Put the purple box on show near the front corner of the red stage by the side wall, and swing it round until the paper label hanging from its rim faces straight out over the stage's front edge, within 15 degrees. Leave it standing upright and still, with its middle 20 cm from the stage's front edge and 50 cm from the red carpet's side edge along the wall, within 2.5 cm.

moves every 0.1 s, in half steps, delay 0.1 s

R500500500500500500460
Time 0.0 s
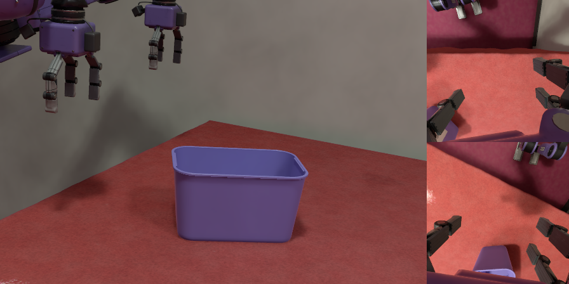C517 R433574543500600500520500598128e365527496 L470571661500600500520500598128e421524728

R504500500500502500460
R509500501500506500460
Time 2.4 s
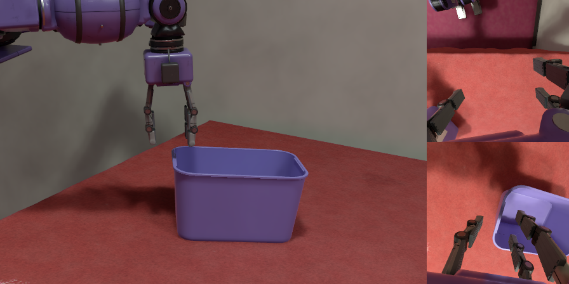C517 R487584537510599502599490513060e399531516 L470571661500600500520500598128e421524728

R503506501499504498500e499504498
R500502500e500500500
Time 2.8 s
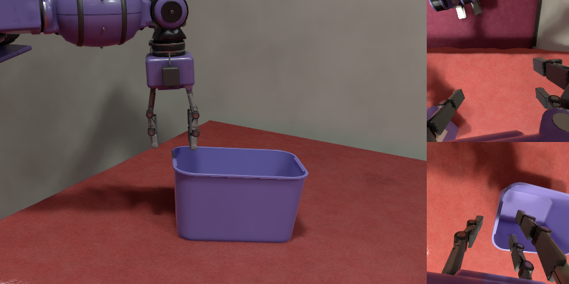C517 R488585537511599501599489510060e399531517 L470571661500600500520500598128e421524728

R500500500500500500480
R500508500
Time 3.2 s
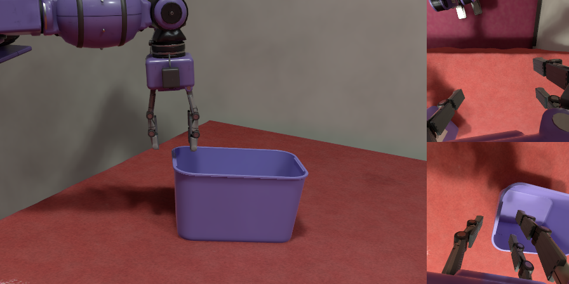C517 R488586537511599501599489510060e399532516 L470571661500600500520500598128e421524728

R507564501
R506572499
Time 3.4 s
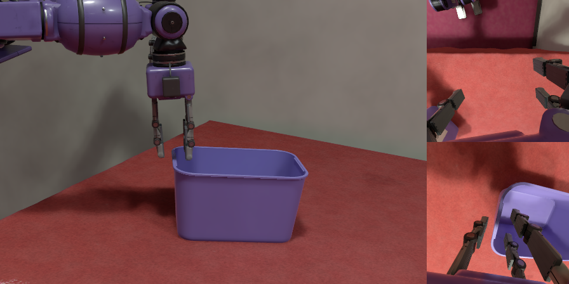C517 R488592537511599501599489510040e400534516 L470571661500600500520500598128e421524728

R506566499
R504546500
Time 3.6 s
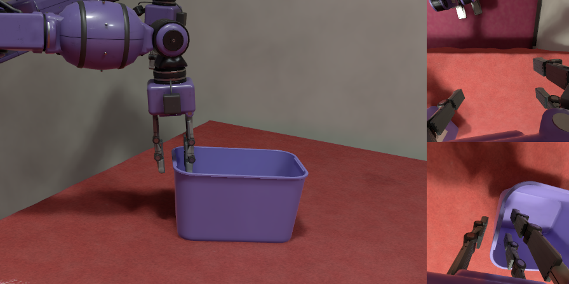C517 R489600537511599501599489510040e401537516 L470571661500600500520500598128e421524728

R503526501
R503510501
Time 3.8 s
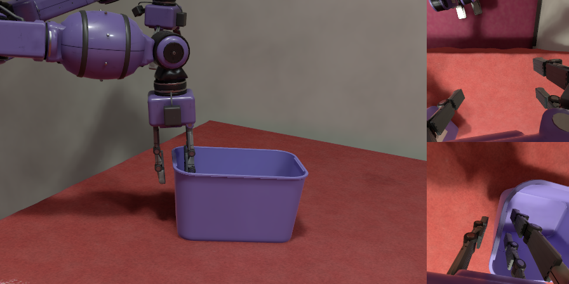C517 R490604538511599501599489510040e401540516 L470571661500600500520500598128e421524728

hold
hold
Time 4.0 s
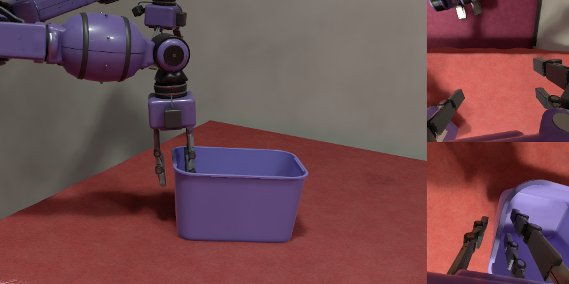C517 R490605538511599501599489510040e401541516 L470571661500600500520500598128e421524728

R499500498500500500460
hold
hold
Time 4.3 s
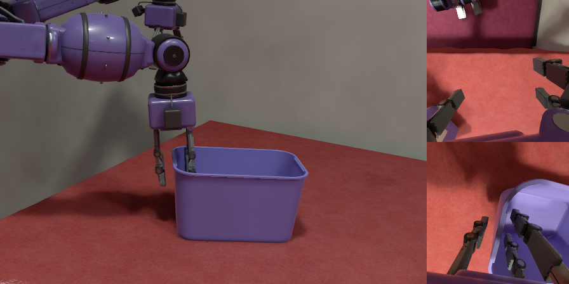C517 R490605537511599501599489510040e401541516 L470571661500600500520500598128e421524728

hold
hold
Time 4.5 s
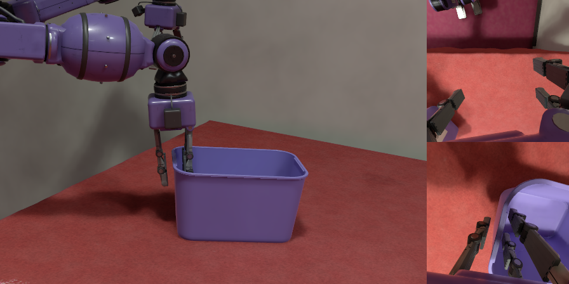C517 R490605537511599501599489510023e401541516 L470571661500600500520500598128e421524728

hold
hold
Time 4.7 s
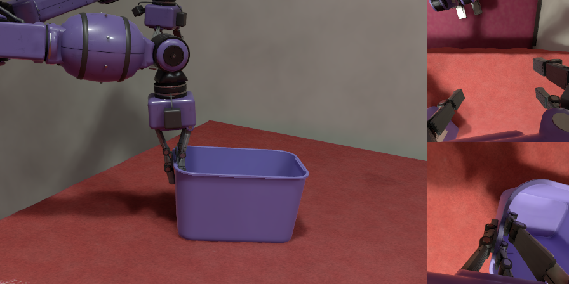C517 R490605537511599501599489510003e401541516 L470571661500600500520500598128e421524728

hold
R500498500
R500490500
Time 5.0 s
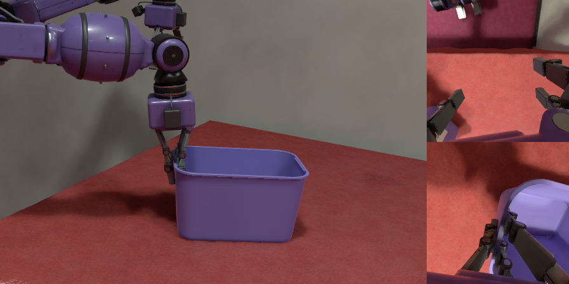C517 R490605537512599501599488510003e401541516 L470571661500600500520500598128e421524728

R498480501
R501468502
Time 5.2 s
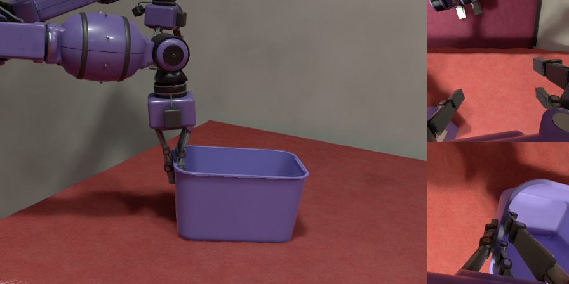C517 R490605537511599501599489510003e401540516 L470571661500600500520500598128e421524728

R501462502
R501466502
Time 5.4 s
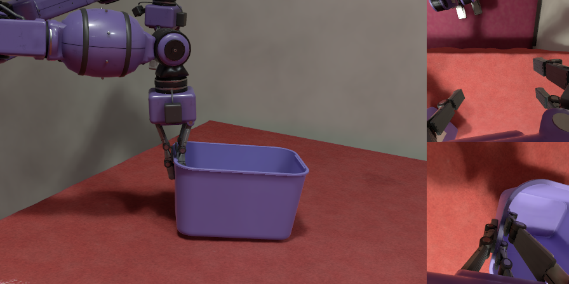C517 R490601537510599501599490510003e401539516 L470571661500600500520500598128e421524728

R500476500e496484500
R500488500501500497500
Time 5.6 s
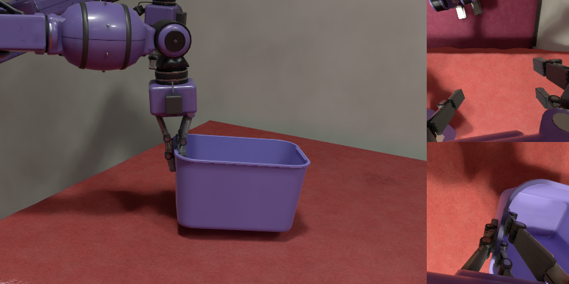C517 R490598538510599501599490510003e401538517 L470571661500600500520500598128e421524728

hold
hold
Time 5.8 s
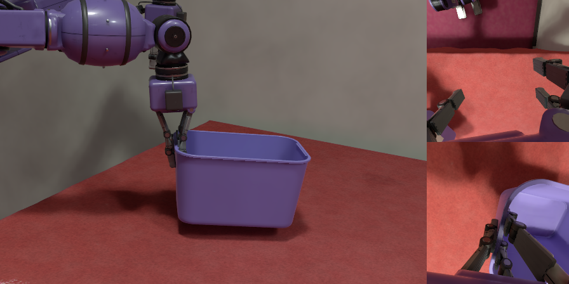C517 R490596538511599501599489510003e401536517 L470571661500600500520500598128e421523728

hold
hold
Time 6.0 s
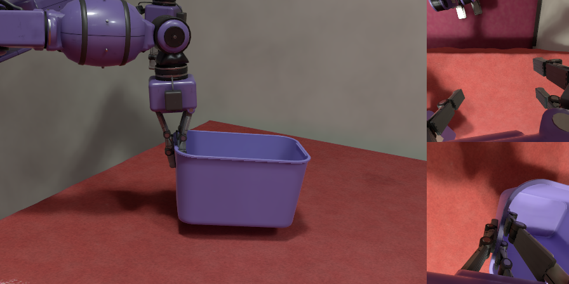C517 R490596538511599501599489510003e401536517 L470571661500600500520500598128e421523728

R501498506499496498500
R499498518499492498500
R500498537499484498500
